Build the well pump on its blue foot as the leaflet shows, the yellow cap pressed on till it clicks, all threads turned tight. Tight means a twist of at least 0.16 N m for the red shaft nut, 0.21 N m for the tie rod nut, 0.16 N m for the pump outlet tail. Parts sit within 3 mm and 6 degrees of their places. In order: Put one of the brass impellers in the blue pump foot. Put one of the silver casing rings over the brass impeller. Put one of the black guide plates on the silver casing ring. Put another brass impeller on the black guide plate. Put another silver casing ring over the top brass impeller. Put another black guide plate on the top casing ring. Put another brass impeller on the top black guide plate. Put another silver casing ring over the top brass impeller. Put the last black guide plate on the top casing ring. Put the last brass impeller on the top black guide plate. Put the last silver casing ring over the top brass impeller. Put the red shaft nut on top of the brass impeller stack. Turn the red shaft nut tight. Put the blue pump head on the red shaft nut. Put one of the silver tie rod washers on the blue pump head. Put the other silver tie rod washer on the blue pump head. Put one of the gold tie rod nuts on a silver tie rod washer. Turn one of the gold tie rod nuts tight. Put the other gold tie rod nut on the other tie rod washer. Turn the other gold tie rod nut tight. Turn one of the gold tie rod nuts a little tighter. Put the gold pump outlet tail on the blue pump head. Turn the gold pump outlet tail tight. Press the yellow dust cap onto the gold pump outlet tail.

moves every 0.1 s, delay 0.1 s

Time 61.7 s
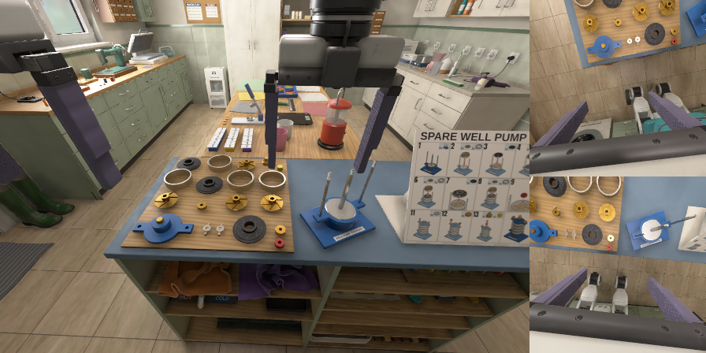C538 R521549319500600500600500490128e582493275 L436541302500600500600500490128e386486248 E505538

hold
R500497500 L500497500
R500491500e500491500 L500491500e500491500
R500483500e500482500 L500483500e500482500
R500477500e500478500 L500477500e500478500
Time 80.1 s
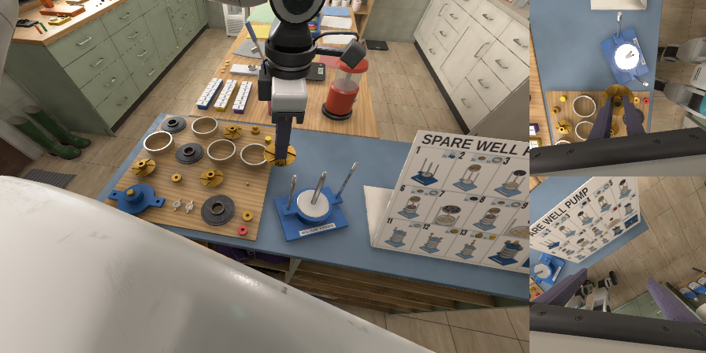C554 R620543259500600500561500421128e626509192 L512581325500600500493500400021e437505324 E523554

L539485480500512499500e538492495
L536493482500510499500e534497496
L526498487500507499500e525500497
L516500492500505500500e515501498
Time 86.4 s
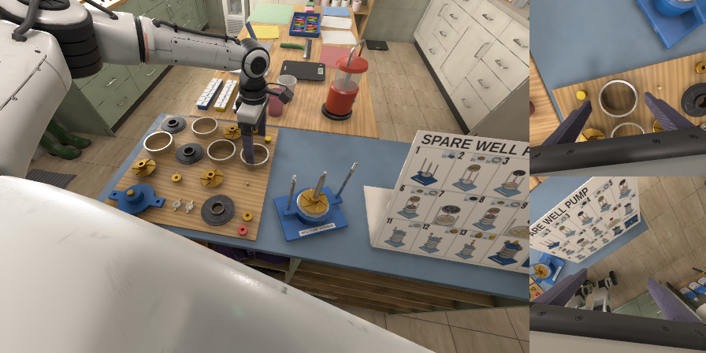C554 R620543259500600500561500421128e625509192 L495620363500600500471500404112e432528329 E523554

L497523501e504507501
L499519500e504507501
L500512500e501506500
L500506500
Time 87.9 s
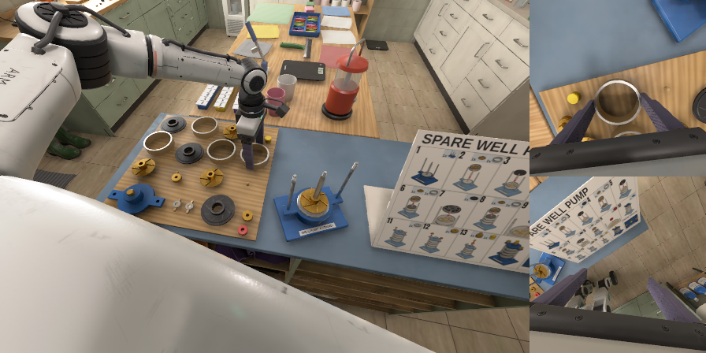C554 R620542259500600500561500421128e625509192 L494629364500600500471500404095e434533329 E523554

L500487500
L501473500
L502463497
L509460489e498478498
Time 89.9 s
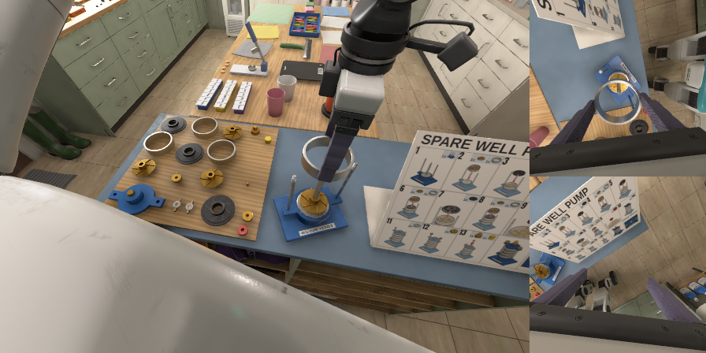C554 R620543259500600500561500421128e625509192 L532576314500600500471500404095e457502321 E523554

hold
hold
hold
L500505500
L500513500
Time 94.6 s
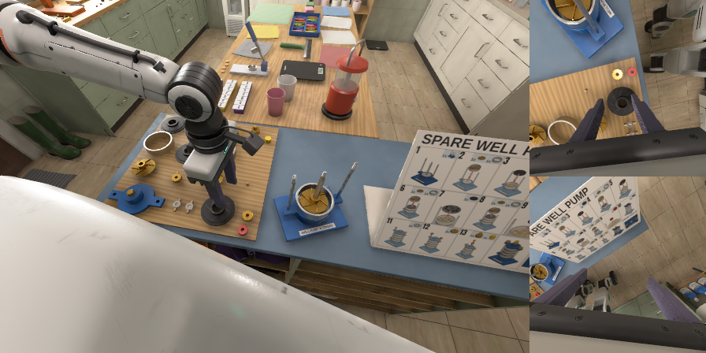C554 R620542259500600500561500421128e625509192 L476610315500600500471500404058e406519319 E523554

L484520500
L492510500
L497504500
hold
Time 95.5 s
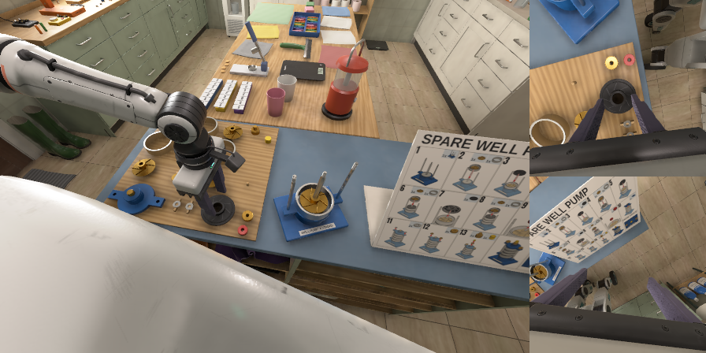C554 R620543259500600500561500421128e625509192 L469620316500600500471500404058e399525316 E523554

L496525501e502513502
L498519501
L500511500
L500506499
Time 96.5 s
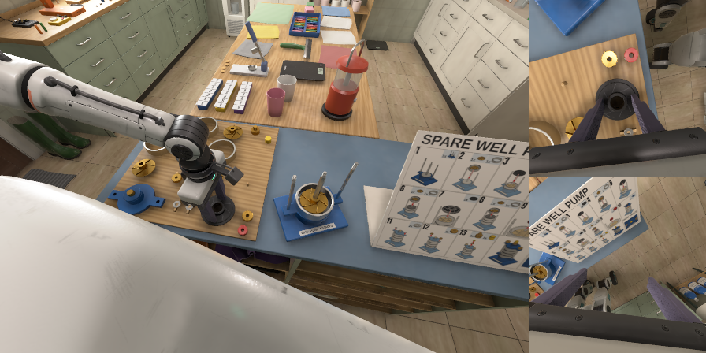C554 R620543259500600500561500421128e625509192 L468630316500600500471500404058e400531317 E523554

hold
hold
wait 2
L500494500
L500485500
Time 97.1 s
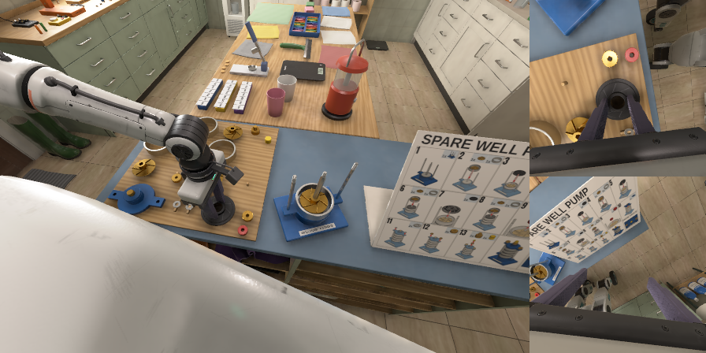C554 R620543259500600500561500421128e625509192 L468630316500600500471500404040e400531317 E523554

L502471500
L504461501
L513456506
L523456509e519479509
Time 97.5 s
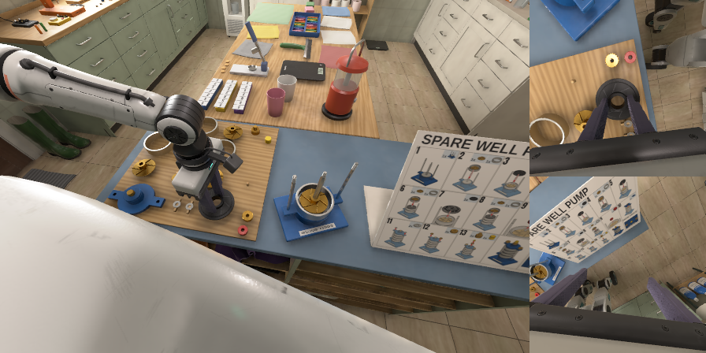C554 R620543259500600500561500421128e626509192 L469618316500600501471501404040e397527315 E523554

L531458512e528475513
L535461514
L537463514
L539464514
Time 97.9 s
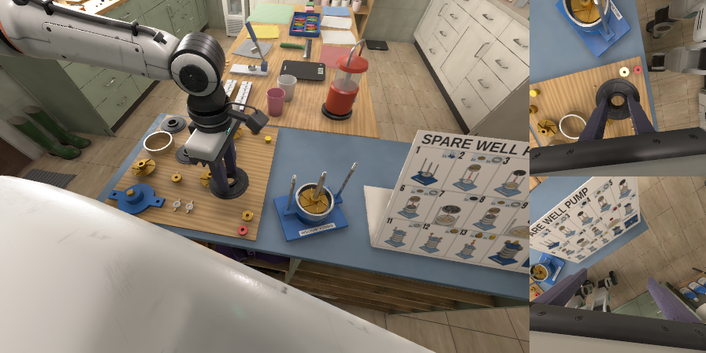C554 R620543259500600500561500421128e625509192 L481600321500600500471500404040e408517319 E523554

L541467513
L543469512
L545472507e543483505
L547476501e545485503
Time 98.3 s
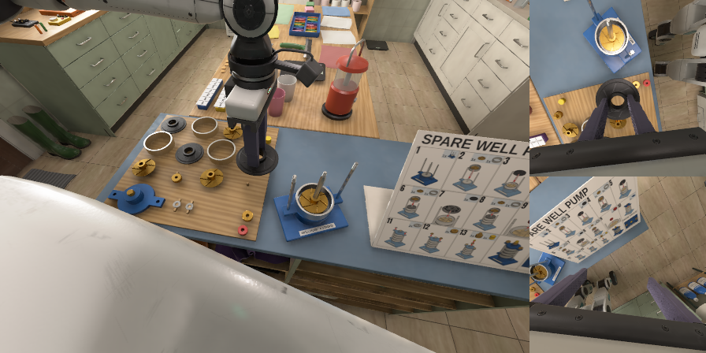C554 R620542259500600500561500421128e625509192 L499585327500600500471500404040e425510324 E523554

L548482492e546488501
L548489483e546490498
L543494477e542493496
L537497475e535496495
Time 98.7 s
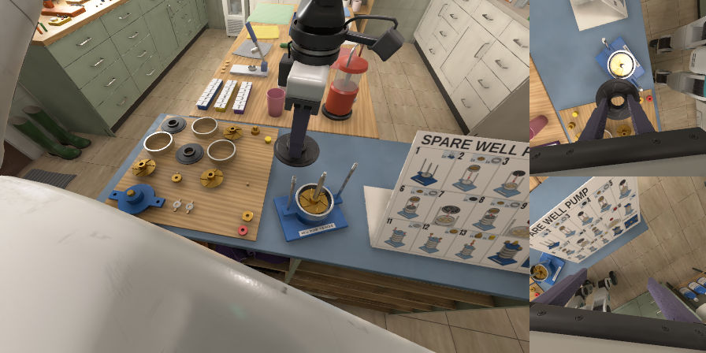C554 R620543259500600500561500421128e625509192 L520577323499600500471500404040e446504323 E523554

L525499480e525498495
L515500487e514499497
L506500494e506499499
hold
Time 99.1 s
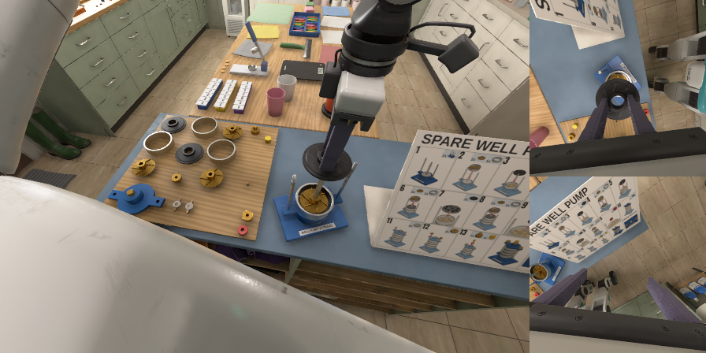C554 R620543259500600500561500421128e625509192 L532576314500600501471500404040e457503321 E523554

hold
hold
L500505500
L500512500
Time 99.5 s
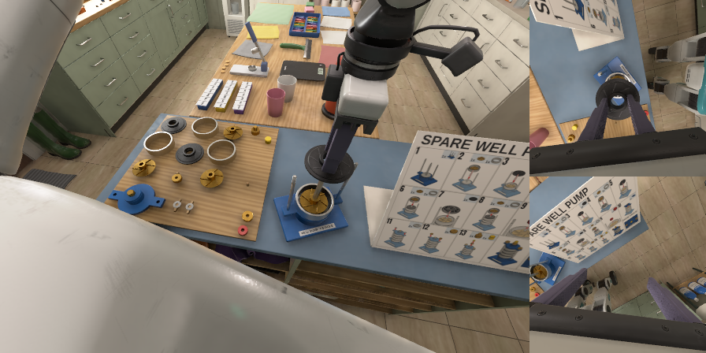C554 R620543259500600500561500421128e626509192 L532576314500600500471500404040e458503321 E523554

L500523500
L500533500
L500542500e504517505
L500546500e506519505
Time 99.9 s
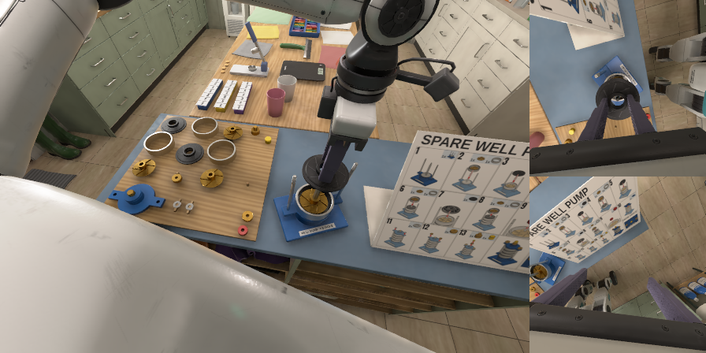C554 R620543259500600500561500421128e626509192 L532586314500600500471500404040e459508323 E523554

L500543500e506520505
L500537500e505518504
L500528500e504513502
L500519500
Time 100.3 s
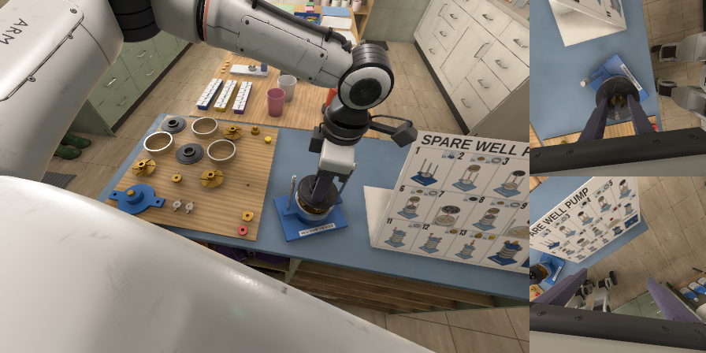C554 R620543259500600500561500421128e625509192 L532605314500600500471500404040e461516325 E523554

L500512500
L500508500
L500505500
hold
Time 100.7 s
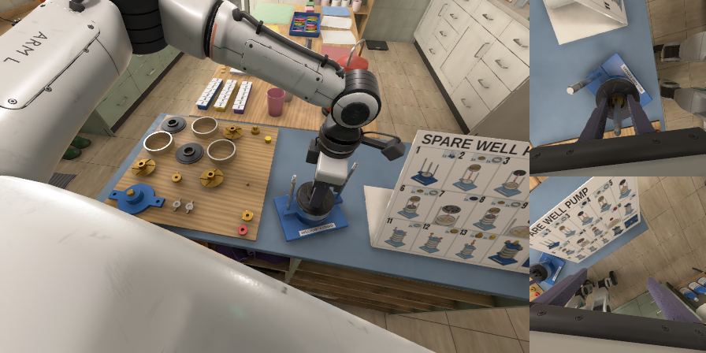C554 R620542259500600500561500421128e625509192 L532611314500600500471500404040e462519325 E523554

hold
L500500500
hold
hold
hold
L500500500500500500516
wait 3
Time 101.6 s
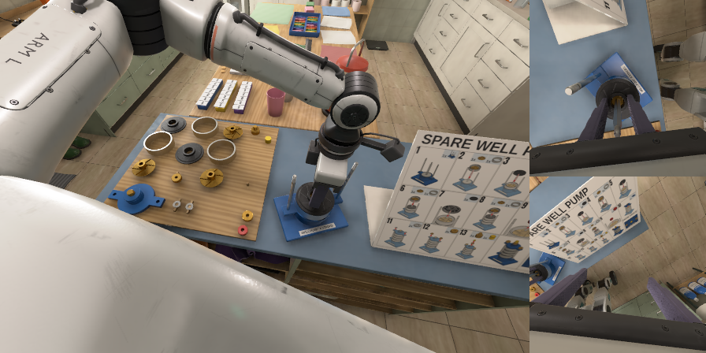C554 R620542259500600500561500421128e625509192 L532611314500600500471500404040e462519325 E523554

hold
hold
L500498500
L500492500
L500481500499499500500
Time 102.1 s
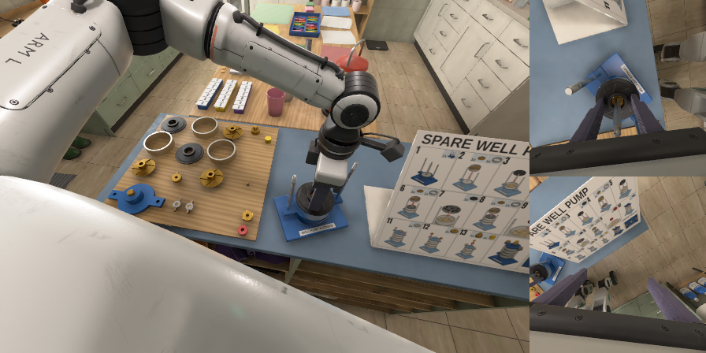C554 R620542259500600500561500421128e625509192 L532611314500600500471500404056e462519325 E523554

L500467500
L500455501500500500500
L500449500e495473493
L499451501
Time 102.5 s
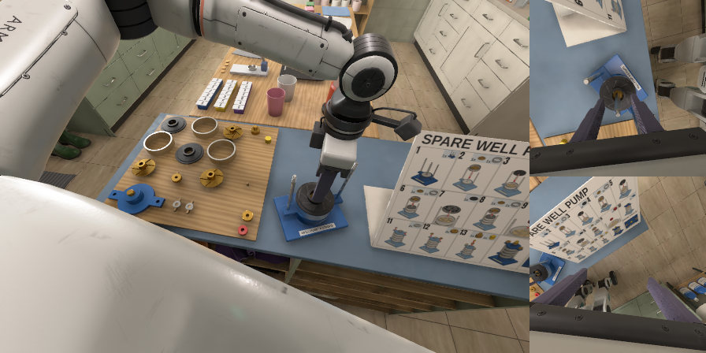C554 R620542259500600500561500421128e625509192 L532597314500600500472500404056e460513325 E523554

L498461502
L493477507500498500483
L485497515500495500500
L476513522500492501500
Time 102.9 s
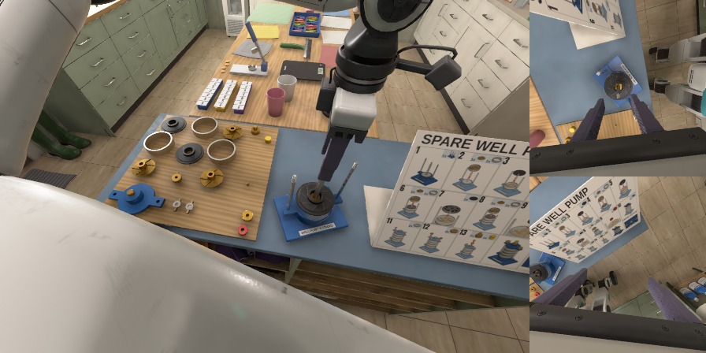C554 R620543259500600500561500421128e625509192 L531581315501600500473500404056e456505323 E523554

L467522527500490501500e470509506
L461525528500489500500e464509505
L458526524500488500500e461512504
L455526519500488500500e460512501
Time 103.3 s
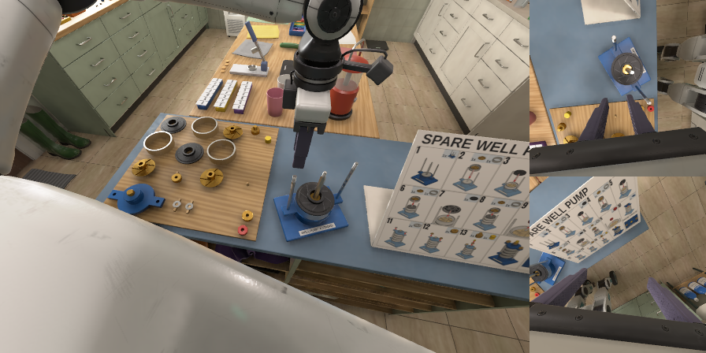C554 R620542259500600500561500421128e625509192 L518588326500600500487500401039e443509325 E523554

L453526515500488500500e458512498
L453526511500489500500e458512495
L452526510500489501500
L452526511500488501500
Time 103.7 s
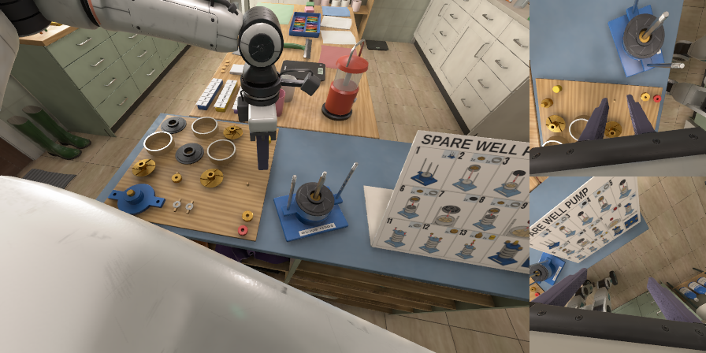C554 R620543259500600500561500421128e626509192 L498600334501600500505500400039e425514325 E523554

L453526513500488500500
L454525514500489500500e467512487
L457523514500489501500
L465519513501491501500
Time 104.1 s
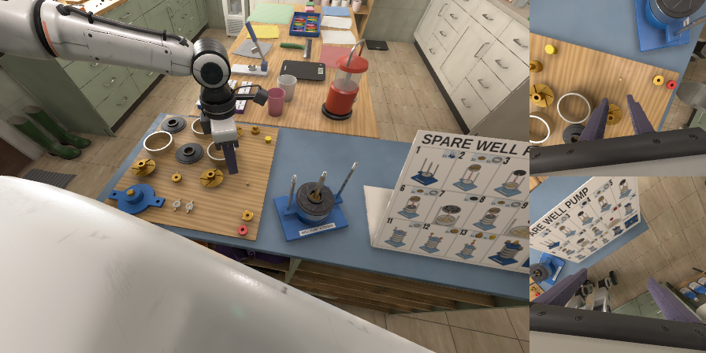C554 R620542259500600500561500421128e626509192 L477612339501600499522499403039e408521320 E523554

L476514510500494501500
L486508506500496500500
L494503503
hold
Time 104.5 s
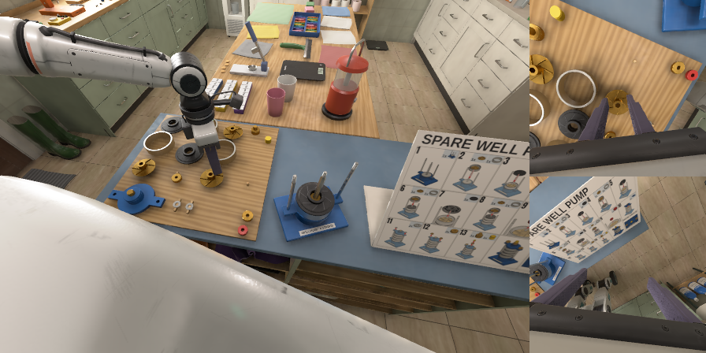C554 R620542259500600500561500421128e625509192 L465618344500600499533499405039e400525316 E523554

hold
hold
hold
L495504498500503500500
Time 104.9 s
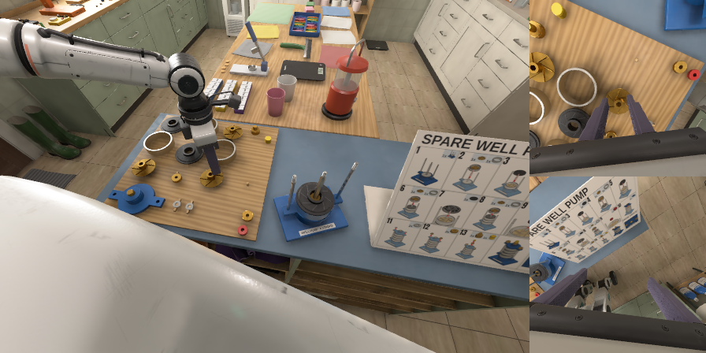C554 R620542259500600500561500421128e625509192 L465618344500600500533500406039e400525316 E523554

L489510495500505500500
L489517495500504500500
L492521497500503500500e497513499
L496519499e498512500
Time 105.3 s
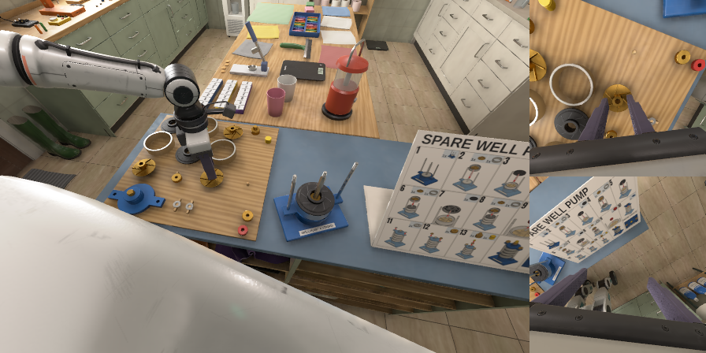C554 R620542259500600500561500421128e626509192 L461623343500600500528500404039e398527315 E523554

L499512500
L500505500
L500502500
hold
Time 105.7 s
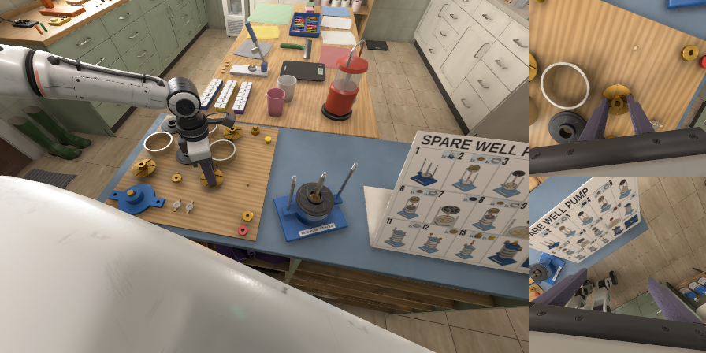C554 R620543259500600500561500421128e626509192 L461629342500600500527500404039e398530315 E523554

L500500500500500500474
hold
hold
hold
hold
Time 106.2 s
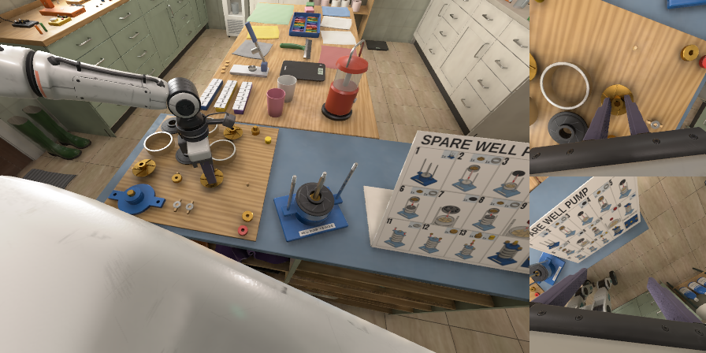C554 R620543259500600500561500421128e626509192 L461629342500600500527500404021e398530315 E523554

hold
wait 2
L500493500
L500484500
L502470500
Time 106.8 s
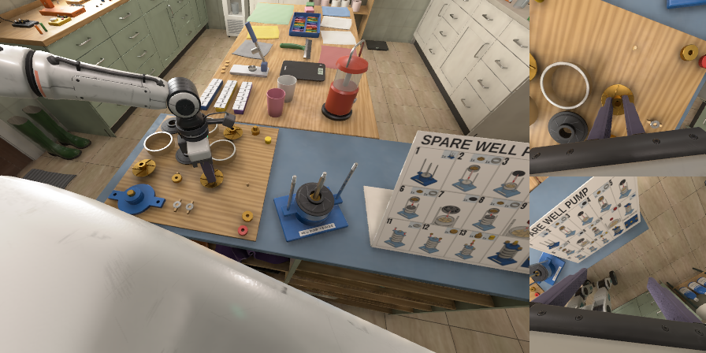C554 R620543259500600500561500421128e626509192 L460628342500600500527500404021e397530315 E523554

L507460497
L521461492500503501500
L534467488500507501500e522483513
L543471486500510500500e531483517
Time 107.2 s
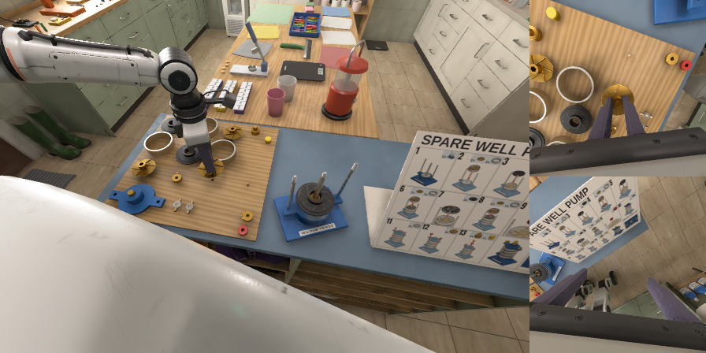C554 R620543259500600500561500421128e626509192 L465613341500600500525500403021e397526314 E523554

L547472486500511500500e534483517
L548472488500511500500e537483516
L548472491500511499500e541484514
L548472492500510499500e541484511
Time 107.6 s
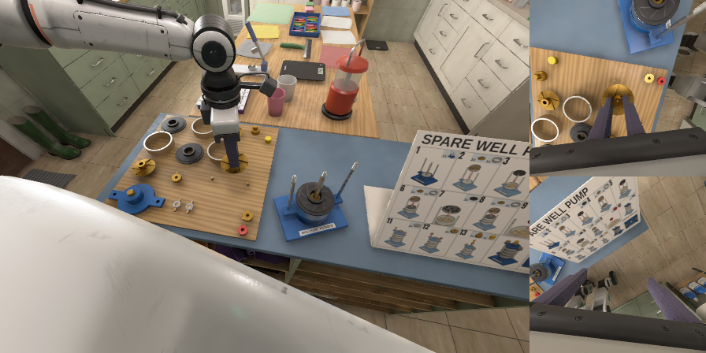C554 R620542259500600500561500421128e626509192 L485600335499600500509500400021e413518322 E523554

L548472492500510499500e543484508
L548473490500511500500e544487506
L548473487500511500500e544487503
L546476481500510499500e543486499
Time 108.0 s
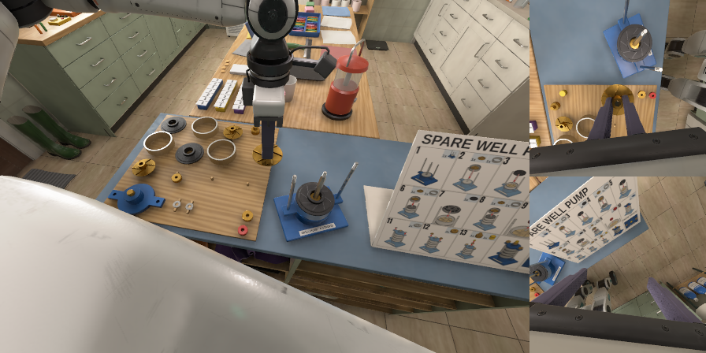C554 R620543259500600500561500421128e625509192 L506588330499600500493500400021e432511325 E523554

L545478476500510499500
L541481473500510499500
L536484474500509499500
L525489480500507500500
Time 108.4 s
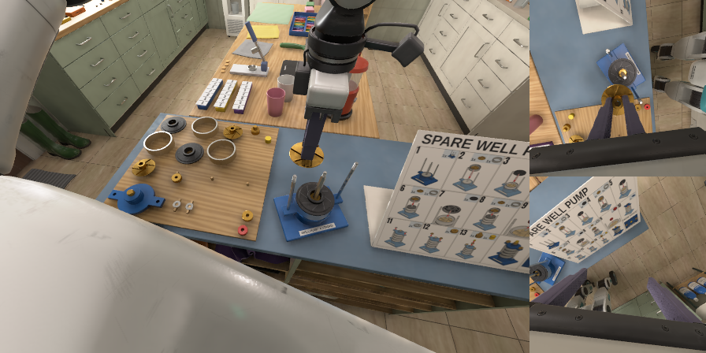C554 R620542259500600500561500421128e625509192 L525578320500600500478500403021e450506324 E523554

L515493487500504500500
L506497494
L501499498
hold
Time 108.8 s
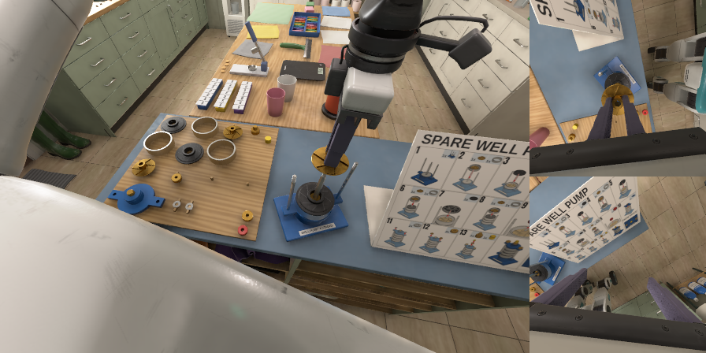C554 R620542259500600500561500421128e625509192 L533575314499600500471500404021e458505322 E523554

hold
L500507500e499500500
L500516500e501503501
L500529500e501511504
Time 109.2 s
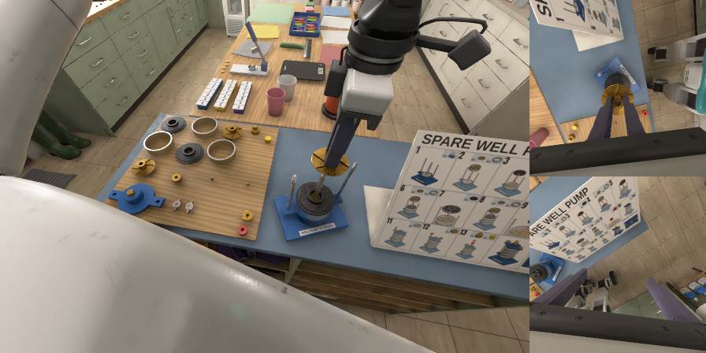C554 R620542259500600500561500421128e625509192 L533576314500600500471500404021e458505322 E523554

L500541500e502519507
L499549500e503522507
L499548500e504522506
L500538500e504518504
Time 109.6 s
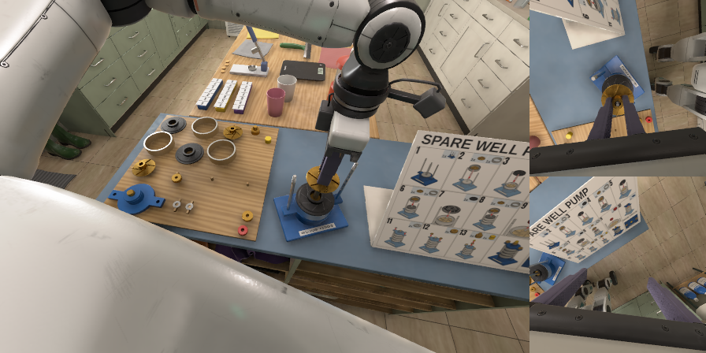C554 R620542259500600500561500421128e625509192 L533593314499600500471500404021e460512324 E523554

L500526500
L500517500
L500511500
L500505500
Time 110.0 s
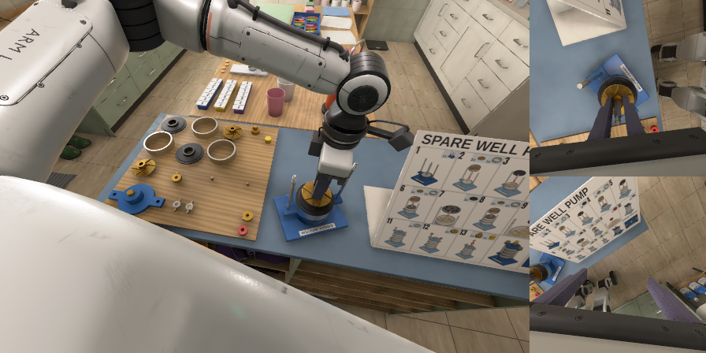C554 R620543259500600500561500421128e625509192 L532606314500600500471500404021e461518326 E523554

hold
hold
L500501500500500500516
hold
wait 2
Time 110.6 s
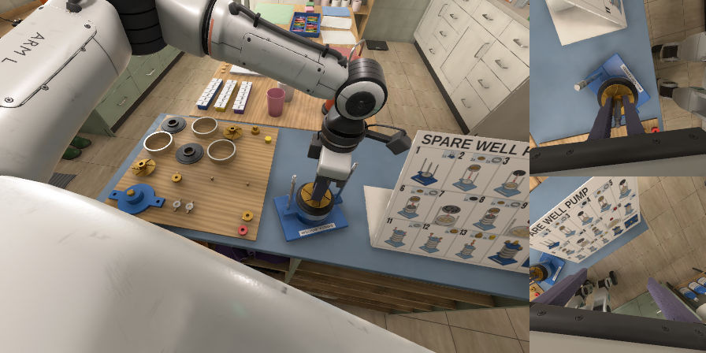C554 R620543259500600500561500421128e626509192 L533607314500600500471500404022e461519326 E523554

hold
hold
L500497500
L500491500
L500479500
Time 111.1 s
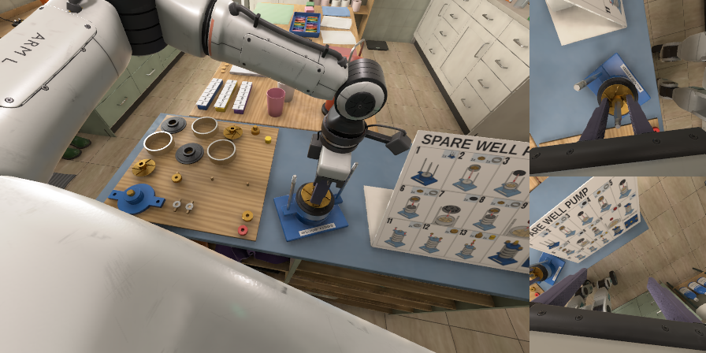C554 R620543259500600500561500421128e625509192 L532607314500600500471500404037e461519326 E523554

L500466500
L500456500e494477495
L500452500e495474493
L498457502
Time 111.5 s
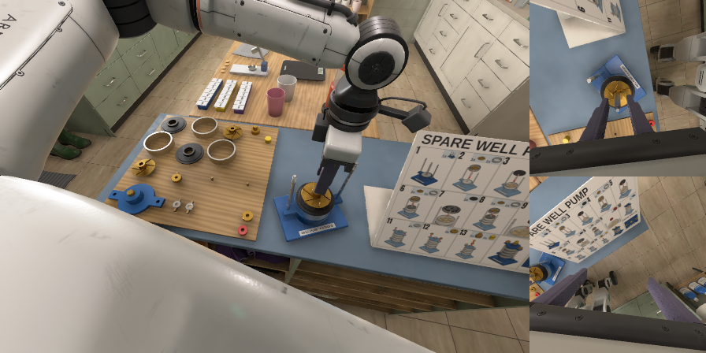C554 R620543259500600500561500421128e625509192 L533593314500600500471500404037e459512324 E523554

L494469505500499500500
L485482513500497500540
L473493522500494500540
L465500530500492500540e464502504
